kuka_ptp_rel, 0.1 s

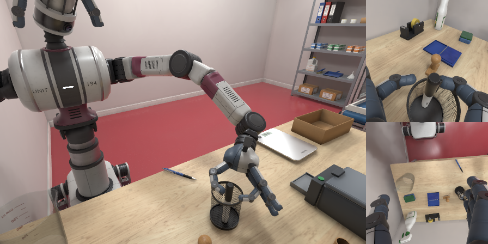R joints 157 -9 48 41 -16 -112 -49, 460 16 503, 0 0 -100, 0 100 0, 126, tips 0 -75 145, 23 74 147, 0 74 147, -23 74 147. L joints 110 26 12 49 58 -59 -21, 770 270 113, 50 -77 -40, -82 -57 6, 32, tips 0 26 129, 23 -100 131, 0 -24 130, -23 -102 129. Torso joints 218. Camera 1011 -12 495, -76 47 -45, 52 85 -1

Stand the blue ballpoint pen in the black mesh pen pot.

L: PTP_REL {A1 0.70, A2 0.61, A3 -0.22, A4 0.90, A5 -0.25, A6 -0.11, A7 -0.31}
L: GRIP(36.2)
